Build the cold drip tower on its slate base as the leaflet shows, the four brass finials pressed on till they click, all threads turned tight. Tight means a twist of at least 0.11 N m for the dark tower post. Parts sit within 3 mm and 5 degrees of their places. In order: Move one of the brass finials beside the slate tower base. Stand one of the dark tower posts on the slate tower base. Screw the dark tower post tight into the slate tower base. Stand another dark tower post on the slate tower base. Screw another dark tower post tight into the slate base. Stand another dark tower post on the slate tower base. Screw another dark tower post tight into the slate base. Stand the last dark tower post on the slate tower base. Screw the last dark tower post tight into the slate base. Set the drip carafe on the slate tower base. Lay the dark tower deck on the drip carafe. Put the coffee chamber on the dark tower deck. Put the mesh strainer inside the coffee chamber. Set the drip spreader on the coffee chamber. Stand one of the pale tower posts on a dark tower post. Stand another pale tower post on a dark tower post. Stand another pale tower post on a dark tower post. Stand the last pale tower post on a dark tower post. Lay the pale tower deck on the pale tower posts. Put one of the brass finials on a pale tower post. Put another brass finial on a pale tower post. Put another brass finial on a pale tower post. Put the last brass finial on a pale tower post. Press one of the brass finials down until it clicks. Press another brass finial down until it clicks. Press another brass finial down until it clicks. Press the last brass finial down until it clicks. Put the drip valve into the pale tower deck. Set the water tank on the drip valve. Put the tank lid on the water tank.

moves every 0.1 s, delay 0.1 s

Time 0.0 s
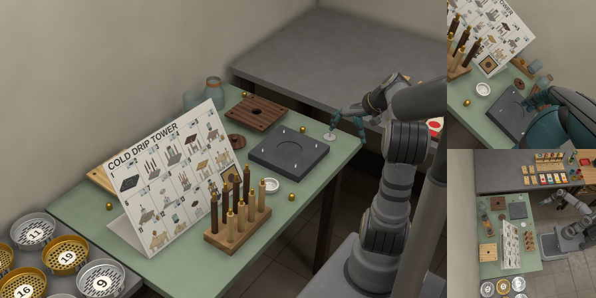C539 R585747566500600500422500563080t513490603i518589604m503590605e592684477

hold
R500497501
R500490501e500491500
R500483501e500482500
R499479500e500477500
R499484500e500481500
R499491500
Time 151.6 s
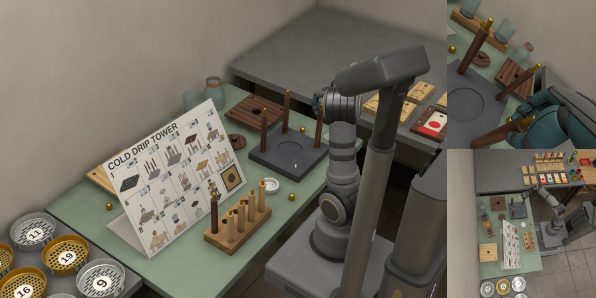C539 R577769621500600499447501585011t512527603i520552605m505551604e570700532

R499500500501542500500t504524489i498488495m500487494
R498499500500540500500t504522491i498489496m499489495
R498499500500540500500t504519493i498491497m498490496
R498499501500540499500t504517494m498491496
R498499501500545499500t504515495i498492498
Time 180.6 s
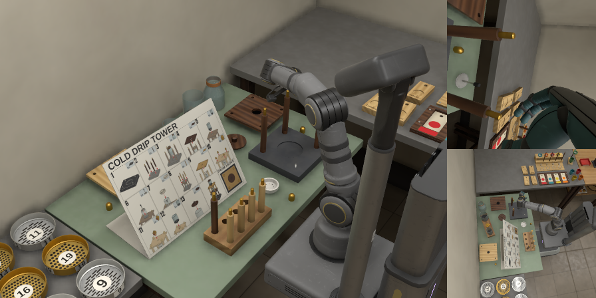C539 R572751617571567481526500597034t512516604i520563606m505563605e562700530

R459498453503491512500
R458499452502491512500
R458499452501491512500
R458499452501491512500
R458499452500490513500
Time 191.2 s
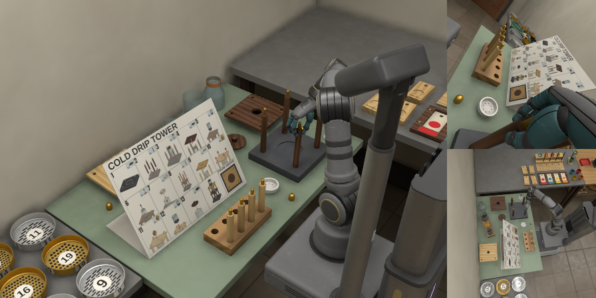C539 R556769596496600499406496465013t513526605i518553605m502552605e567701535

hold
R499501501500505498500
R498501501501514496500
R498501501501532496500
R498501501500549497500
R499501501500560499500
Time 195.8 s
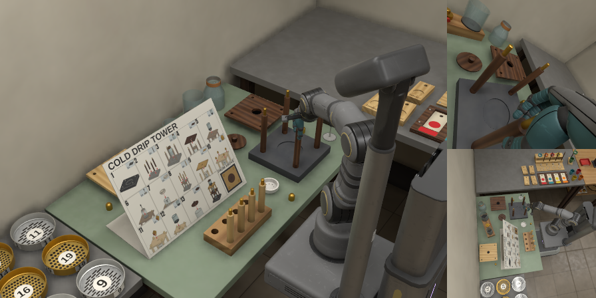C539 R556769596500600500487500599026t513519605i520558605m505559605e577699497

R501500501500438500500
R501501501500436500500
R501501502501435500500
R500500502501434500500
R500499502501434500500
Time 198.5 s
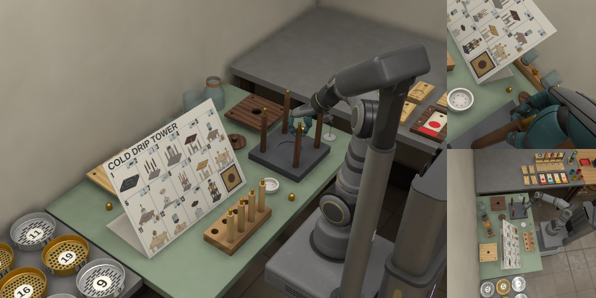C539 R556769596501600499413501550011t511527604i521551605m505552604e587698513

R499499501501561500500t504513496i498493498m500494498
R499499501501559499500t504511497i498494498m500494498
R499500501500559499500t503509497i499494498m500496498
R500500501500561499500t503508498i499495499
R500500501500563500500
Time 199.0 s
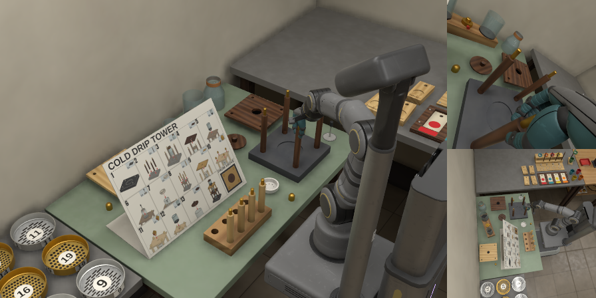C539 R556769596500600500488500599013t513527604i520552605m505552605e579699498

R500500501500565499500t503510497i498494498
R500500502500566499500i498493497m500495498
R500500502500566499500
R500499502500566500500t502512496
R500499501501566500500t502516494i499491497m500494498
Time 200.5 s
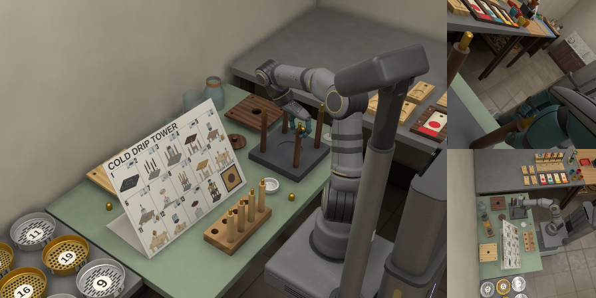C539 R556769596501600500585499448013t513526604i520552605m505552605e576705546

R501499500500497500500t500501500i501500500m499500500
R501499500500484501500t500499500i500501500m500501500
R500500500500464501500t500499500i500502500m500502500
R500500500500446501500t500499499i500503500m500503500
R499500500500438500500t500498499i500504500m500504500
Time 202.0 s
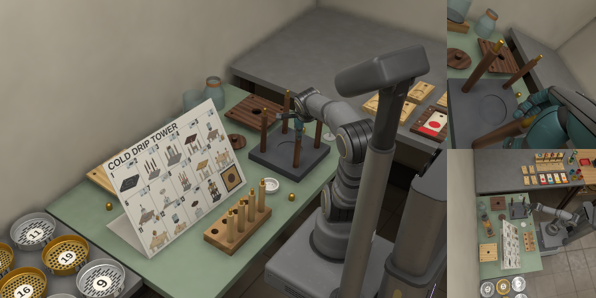C539 R556769596499600499502501600026t512520604i520558605m505559605e576699497

R501500502500439499500
R501500501500437499500
R501501501500436500500e497495543
R500500501501436501500
R500500502501436501500
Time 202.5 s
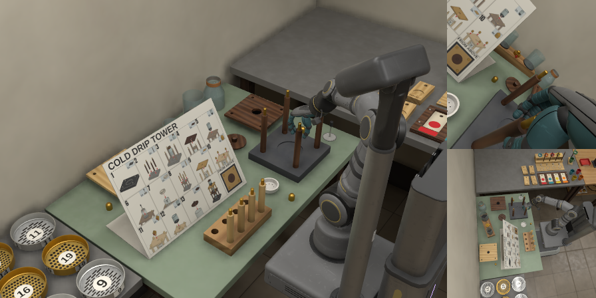C539 R556769596501600499421501561026t512520604i520558605m505559605e588698509

R500499502501436500500
R500499501501436500500
R499500500500436500500
R499501500499446501500
R500501500499466501500
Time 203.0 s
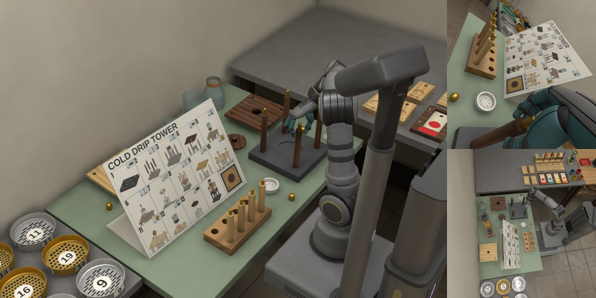C539 R556769596501600501405501469026t512520604i520558605m505559605e566701533

hold
hold
hold
hold
R499500500500501499500t500504500i500496500m501496500
R499500500500502499500
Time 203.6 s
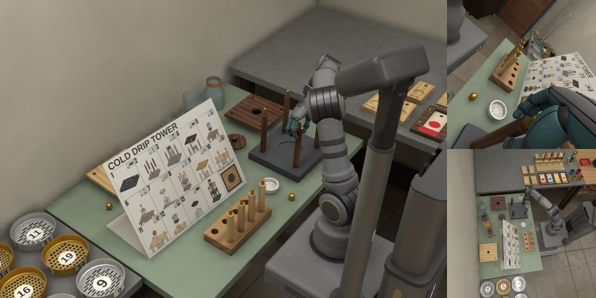C539 R556769596500600500418500442026t512520604i520558605m505558605e562704540

R499500500500503499500i500496500m500496500
R500499501500506500500t500503500i500496500m500496500
R500500501500523500500
R500500500500543500500t500503500m500497500
R500499500500558500500t500500501i499500500m500501500
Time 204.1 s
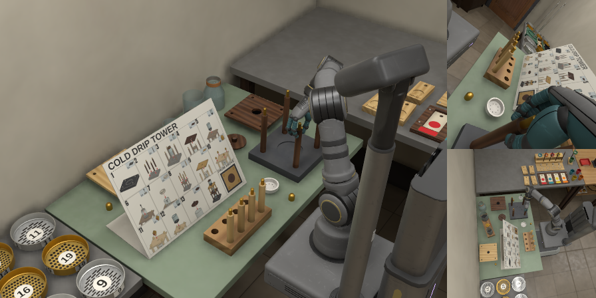C539 R556769596501600500410501456016t512524604i521553605m506553605e563703538

R500499500500563500500t502516495i498491497m499492496
R500500500500564500500t505533484i497483493m499484491
R500500500500564500500t506538478i497480491m499480490
R500499500501563500500t506533482i497482493m499483492
R500499501501563500500t506531484i496484494
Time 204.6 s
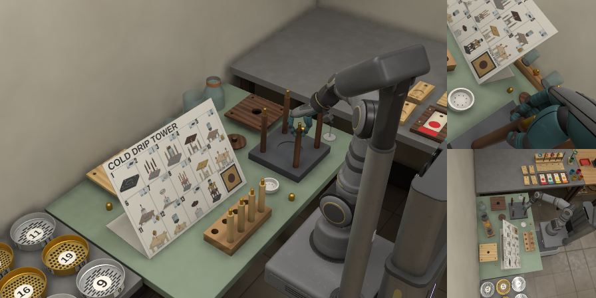C539 R556769596501600499412501548010t511528603i523548604m504552604e585698515

R499499502501563500500t505526488i494490496m501485493
R499499502501562500500t504520492i495492497m501487495
R500499502500561500500t503512496i496494498m501491497
R500499502500561500500t502507498i497495498m501494498
R501500502500562500500t500503499i498497499m501496498
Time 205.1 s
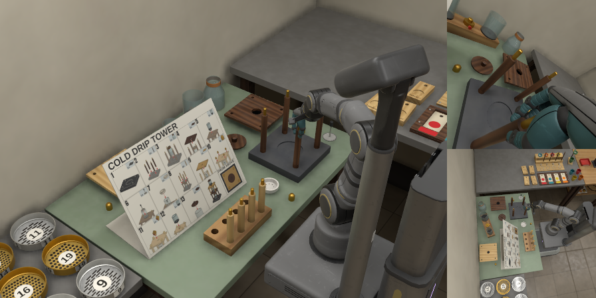C539 R556769596501600500487500599011t513527604i521551605m504552605e582699498

R500500501500563500500t499502499m501497499e464498514
R500500501500564500500t499504499i499497499
R500500501500564500500t499508498i499495499m500496499
R500499501501564500500t501514495i499492497m500493497
R500499501501564499500t502518493i498490496m500492496
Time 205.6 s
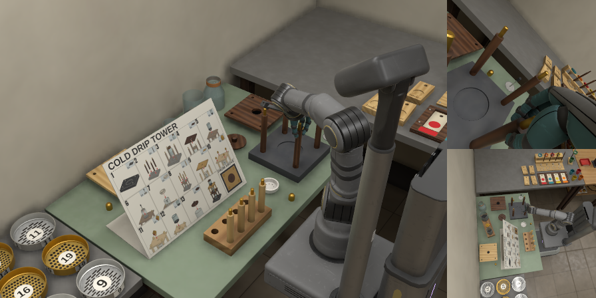C539 R556769596500600499574500568013t512525604i520552605m505551605e568698506

R500499501501564499500t502517494
R500499501500564499500t503518494i498490497m500491496
R500499500500564500500t503520493
R500499500500562500500t504519493
R500499500500546499500t504517495i498491497
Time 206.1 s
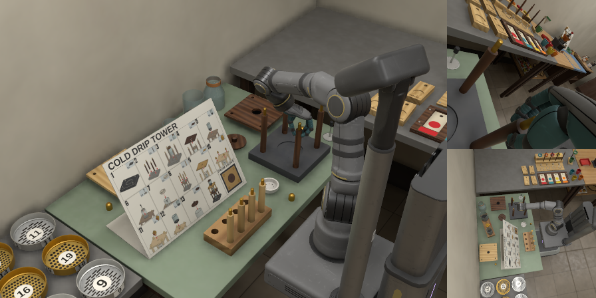C539 R556769596500600500597500477012t510526604i520550605m506551605e575701537

R500499500499525499500t504514496i499493497m499492497
Rt504512497i499494498m499494498
Rt504510497i499495498m499495498
Rt504508498i499496499
Rm500496499
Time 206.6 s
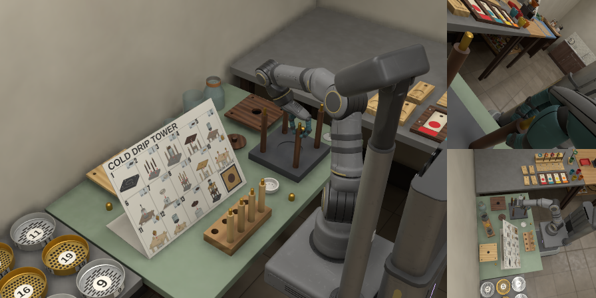C539 R556769596501600500586499449013t511525604i520551605m505551605e575705545

Rm500496498
Rt502505499i499497499m500497499
R500499500500499500500t500501500i500499500m500499500
R500499500500489500500t500499500i500501500m500501500
R500500501500469501500t500499500i500502500m500502500e501491480
R500500501500449501500t500498500i500502500m500503500
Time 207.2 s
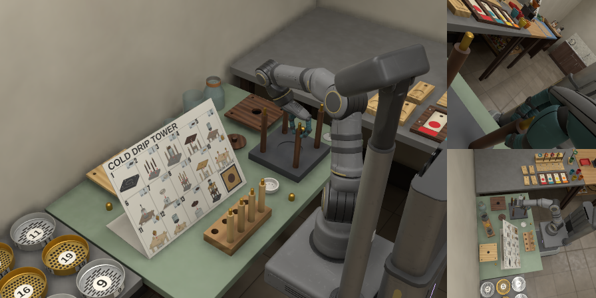C539 R556769596501600500587499451015t512524605i520552606m505552606e575704544

R500500500500437501500t500498500i500503500m500503500
R499499499500434500500t500495500i500506500m500506500
R500499499500433500500t501497500
R500500500500433500500m500503500
R500500501500433500500t501500500
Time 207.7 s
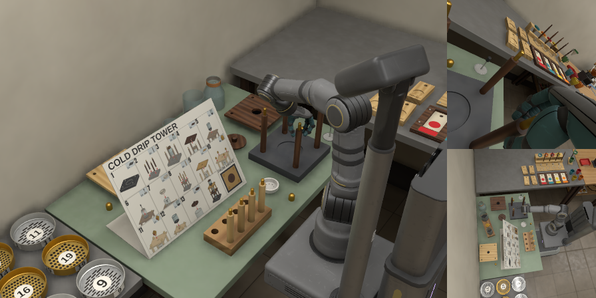C539 R556769596500600499593500536025t512520605i520557606m505558606e572698521

R499499501501433500500
R499498501501433501500
R499498501501434501500
R500499502500436500500
R501500502500438500500
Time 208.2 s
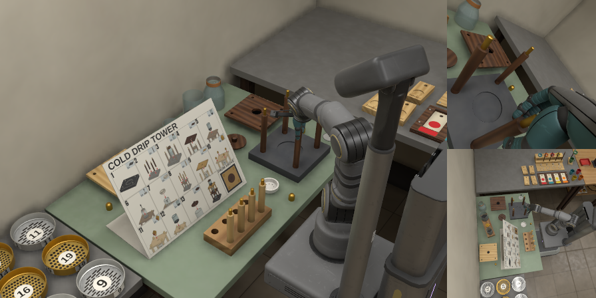C539 R556769596500600499528501596026t513520605i520559606m505559606e573699497

R501500502500439500500
R501500501500439500500
R500500501500437500500
R500501501500435500500
R500500502501433500500
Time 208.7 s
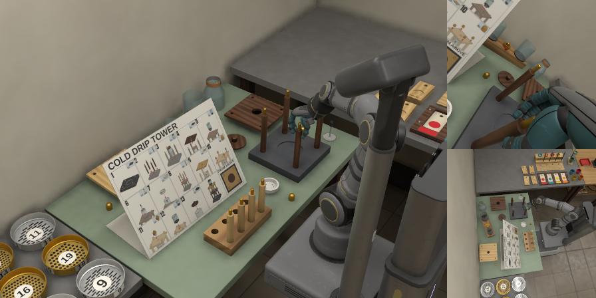C539 R556769596501600499432501573026t513520605i520559606m505559606e588699506

R500499502501433501500
R500499502501433501500e436507561
R500500501500433501500
R500501500500433500500
R500501500499436500500
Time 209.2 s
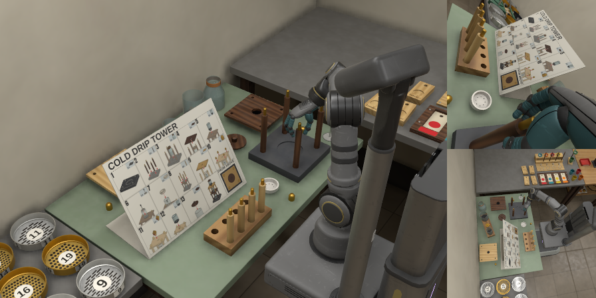C539 R556769596501600501402501480026t513520605i520559606m505559606e568700531

R500500500499454500500
R500500500499476500500
R501500500499493500500
hold
R500500500
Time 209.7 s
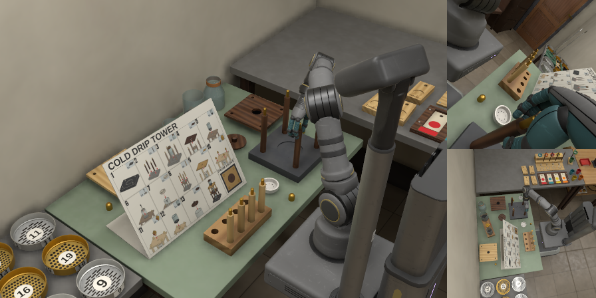C539 R556769596501600500432500427026t513520605i520559606m505559606e561705542

Rt500503500i500496500m500497500
R500500500500501500500t500506500i500494500m500494500
R500500500501502501500i500494500
R500500500501503501500t500505500i500495500m500495500
R499500500500505500500t500506499i499496499m500496499
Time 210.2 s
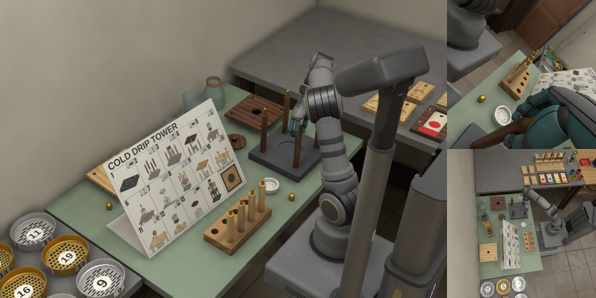C539 R556769596500600500431500428017t513524605i520554606m505554606e561705542

R499500500500522500500t502519493i498490496m499490495
R499500501500543500500t503528487i497486494m499486492e513487476
R500499500500560500500t503522491i498489496m499490495
R500499500500565500500m500490496
R500499500500566500500t502520492
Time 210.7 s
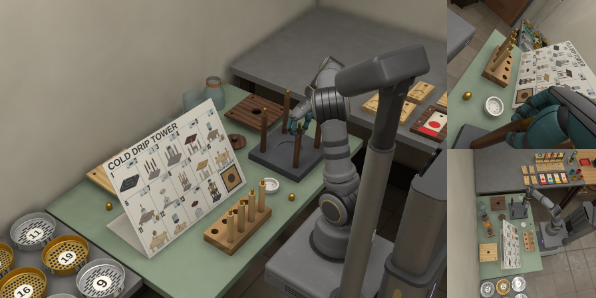C539 R556769596501600500407501463012t513527604i520551605m505551605e565701535

R500500500500566500500t502518494i498490497m500491497
R499500500500567501500t502516495i499491498m500492497
R499499501500567500500t502513496i499492498m500493497
R500499501501565500500t502511497i499494498m500494498
R500499501501563499500t503507498i499496498m500496498
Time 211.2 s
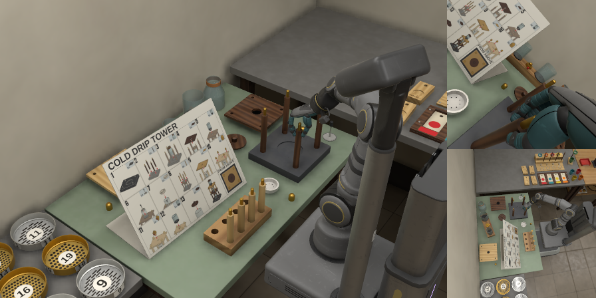C539 R556769596500600499420500559012t511527604i521551606m505552605e589698510

R500499501501561500500t503505499i499497499m500497499
R500499501500560499500i499497499
R500500501500561500500t502507498i499496499m500496498
R500500501500564500500t502508497i499495498m500495498
R500500501500566500500
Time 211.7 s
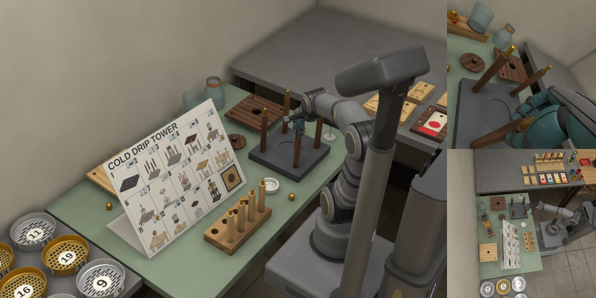C539 R556769596500600500500500600014t512526604i521552605m506553605e577699497

R500500501500567500500t502510497i498493498m499494498
R500499501500567500500t502515495i498491497m499492497
R499499501500567500500t503522492i498488496m499490496
R500499501500567500500
R500499501500567499500t503521492i498489496
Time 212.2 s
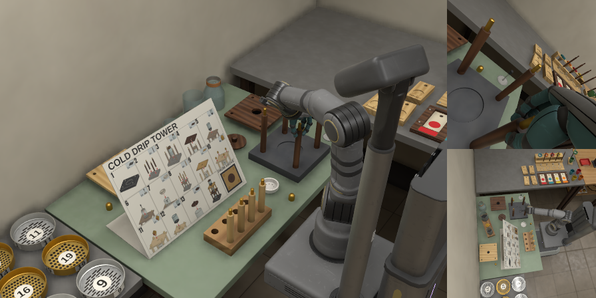C539 R556769596500600500585501553012t513526604i521551605m505551605e570697514

R500499501500567499500t503518494i497491497m500492497e516518573
R500499501500567499500t503515495i497493498m500494497
R500499500500555499500t503512496i498494498m500495497
R500499500499533499500t503509497i499495498m500496498
Rt503507498i499496499m500497499
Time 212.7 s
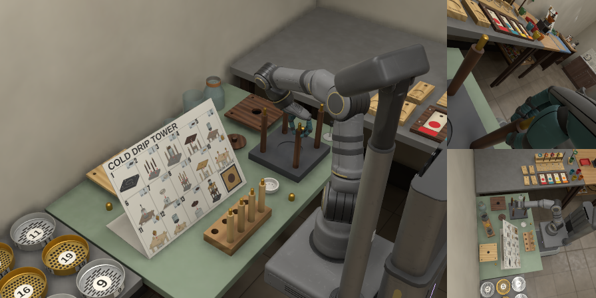C539 R556769596500600501591500459012t512526604i520551605m505551605e576704543

hold
Rt503512497i499494498m500495498
Rt503514496i499493498m500494498
hold
Rt502510497i499495498m500496498
R501499500500499500500t501503499i499498499m500499499
R501499500500494500500t500499500i500501500m500501500
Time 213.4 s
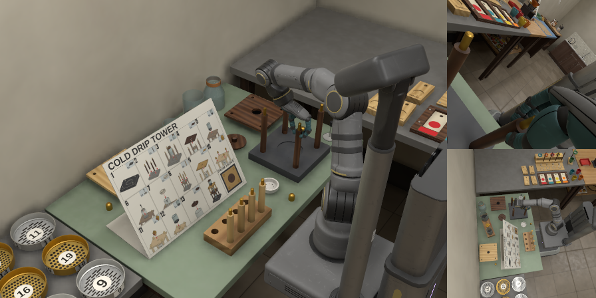C539 R556769596500600500586500449013t512526604i520551606m505551605e576705545

R500499500500477501500t500499500i500501500m500502500
R500500500500457501500t500499500i500502500m500502500
R500500500501443501500t500498500i500503500m500503500
R500500500501438500500t500495500i500506500m500505500
R500499500500438500500
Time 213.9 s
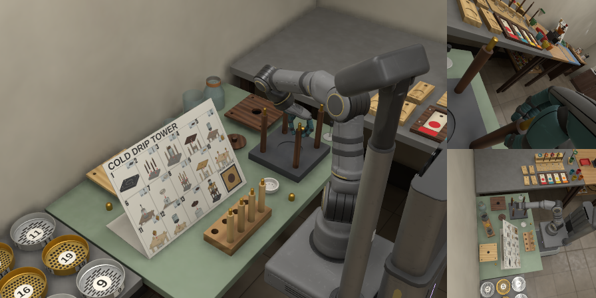C539 R556769596499600500599501488018t512523604i520553605m505554605e575701536

R500499500500438500500t500497500
R500500500500438500500t501500500e479500426
R500500500501437500500
R499499501501437500500
R499498501501437500500
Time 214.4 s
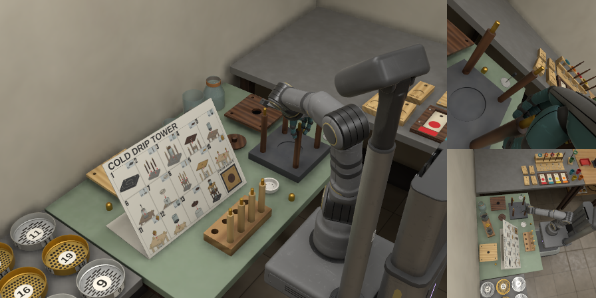C539 R556770596500600499568501574026t513520604i520559605m505558605e567698506

R499498502501438500500
R500499501501439500500
R500500502500440500500
R501501501500440500500
R501501502500439499500
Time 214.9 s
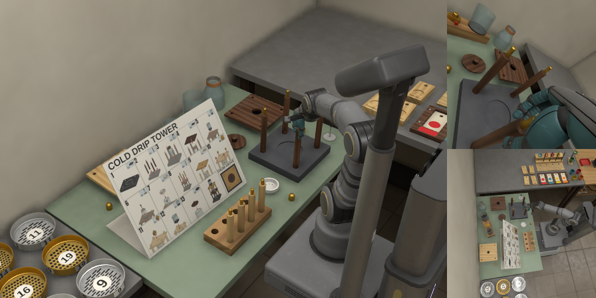C539 R556769596500600500481500598026t513520604i520559605m505558605e580699498

R501500501500438500500
R500500501501438500500
R500500501501437500500
R500500502501437500500
R500499502501437500500
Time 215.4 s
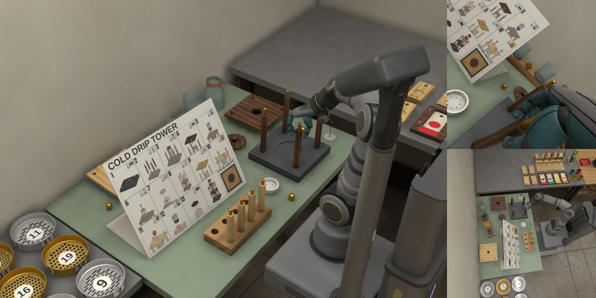C539 R556769596500600499410500543026t513520604i520559605m505558605e586698514

R500499502501437500500e441514558
R500500500500438501500
R500501500499454501500
hold
hold
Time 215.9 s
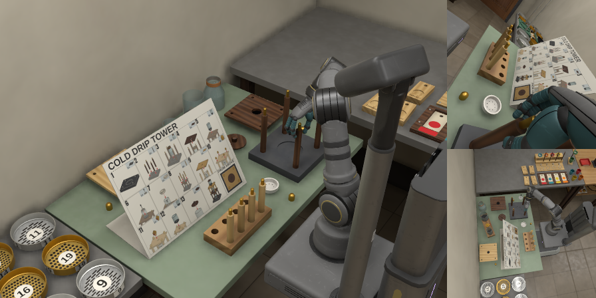C539 R556769596500600501411500454026t513520604i520559605m505558605e564702537

hold
hold
Rt500502500i500498500m500498500
R500500500500502499500t500505500i500494500m500495500
Rm500495500
R500500500500506499500t500505500i500495500m500495500
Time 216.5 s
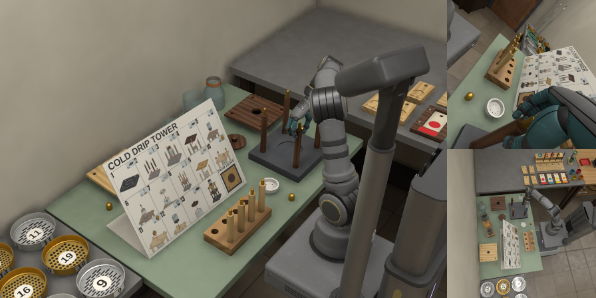C539 R556769596500600500414500449022t513522604i520557606m505557605e563703538

R500500500500523500500t499500500i500499500m500499500
R500499500500543500500t501515495i498492497m500492496
R500499500500557500500t503529487i497485494m499486493
R500499500500562500500t505533484i497483493m499484492
R500500500500562501500t505530486
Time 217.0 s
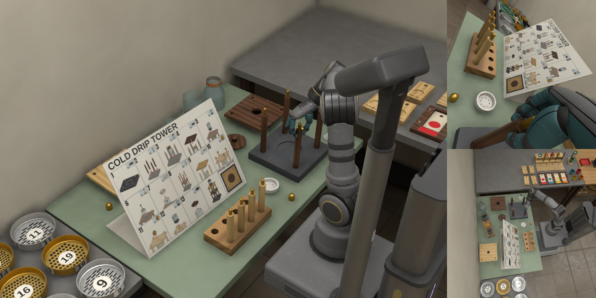C539 R556769596501600500401501489012t512527604i520552605m505552605e570699529

R500499500500562501500t505528486
R500499501501562500500t505526488i497485495m500486494
R499499501501563499500t504522491i498488496m500488495
R499499501501562499500t504518493i498489496m500490496
R500499501501561500500t503513495i499491497m500492497
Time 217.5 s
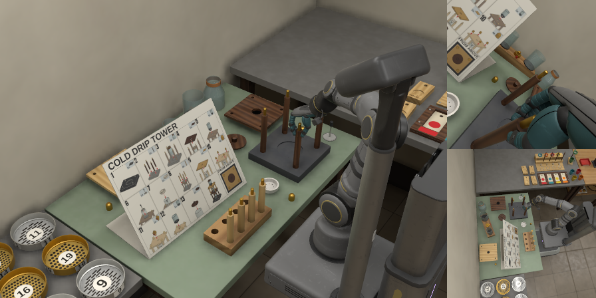C539 R556769596501600499433501574012t512528604i520552605m505552605e590699506

R500499501500560500500t503509497i499494498m500494498
R500499501500560501500t502506498i499495498m500496498
R499500501500561500500
R500500501500562500500t501509498i498493498m499495498
R500499501500563500500t502515495i498491497m499492497
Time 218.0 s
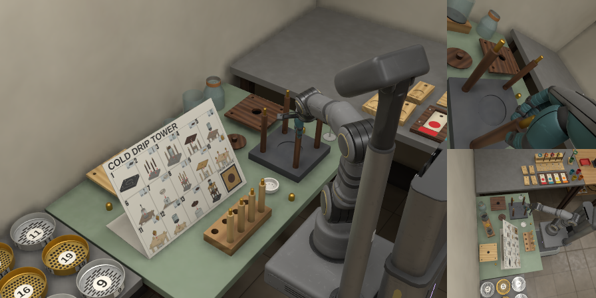C539 R556769596500600499518501598013t513526604i521552605m506552605e573699498

R500499501501563500500t503522491i497487495m499489495
R500499501501563500500i498488496m500491496
R500499501501562499500t502521492
R500499501500563500500
R500499501500563500500t502519493i498490496
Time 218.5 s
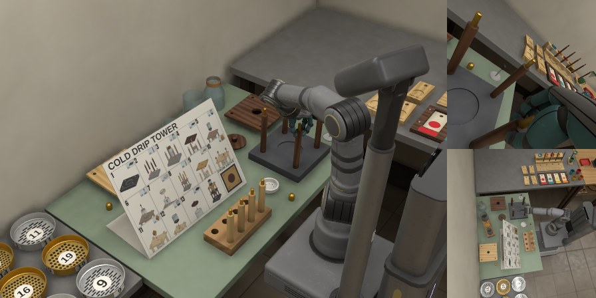C539 R556769596500600500591500542012t513527604i521551605m505551605e571697518

R500499501500563500500t503516494i498492497m500494497e512519563
R501499500500561499500t504512496i498494498m499495498
R501499500499545499500t506510498i498496499
R500499499499525499500t507509498i498497499m499495498
Rt508509498
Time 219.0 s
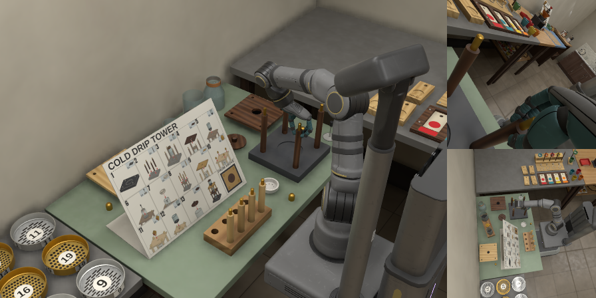C539 R556769596500600500589500454012t509526604i520550605m505552605e576704544

R500500500t508508498i499497499m500497499
hold
hold
R500500500500499501500t502504499i500498499m500499499
R500500500500496501500t496500500i500501500m500500499
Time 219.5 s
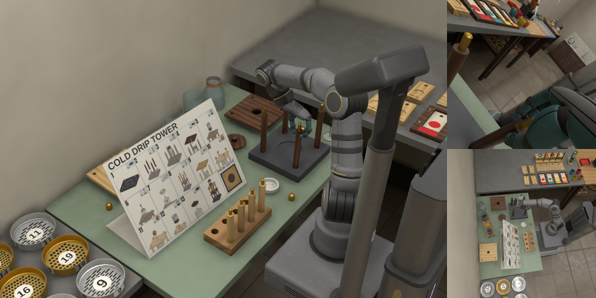C539 R556769596501600500586499448013t513525604i520551605m505551605e575705545

R500500500500481500500t496499500m500501500
R500500500500462500500t497498500i500502500m500502500
R499500500500446500500t498498499i500503500m500503500
R500499500500440500500t499496499i500505500m500505500
R500499500500439500500t501497500i500505500
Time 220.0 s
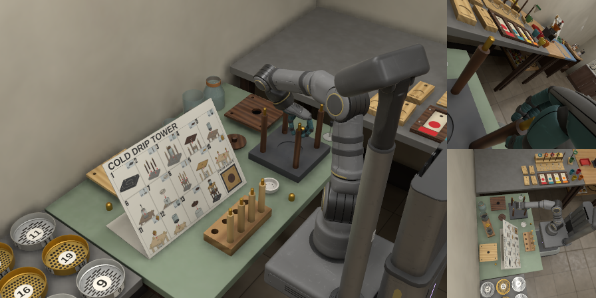C539 R556769596500600500599500483018t510523604i520553605m505554605e575701538

R500499500500440500500t502498500i500504500
R500500500500440500500m500502500
R500500500500439501500t502500500
R500499501500439501500
R499499501500440500500
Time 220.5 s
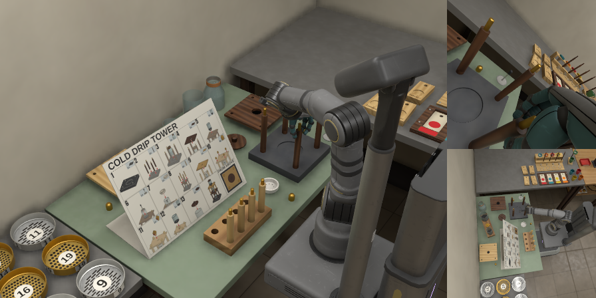C539 R556769596500600499573500569025t512520604i520558605m505558605e569698508

R499499502499452496500
R498500501498468490500
R497501501497481485500
R496501501497486482500
R497501501498487482500
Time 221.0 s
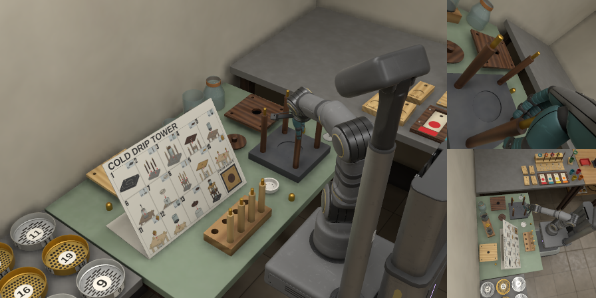C539 R556769596507600499518500598026t512520604i520558605m505559605e572699499

R497501501499487482500
R497502500499487482500
R497502500500487482500
R497502499501487482500
R497502499502488482500e494500499
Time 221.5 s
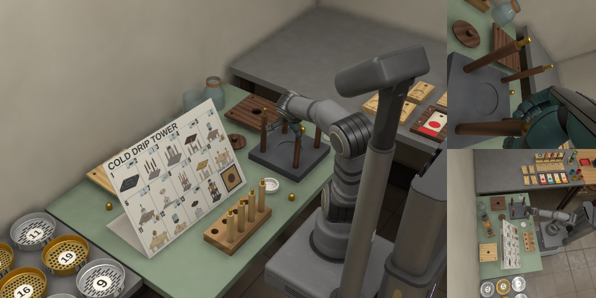C539 R556770596537593502496500600026t512520604i520558605m505559605e571698501

R497502499502488483500
R498502499502488483500
R498502499503487483500
R498502499504487483500
R498502499505487483500
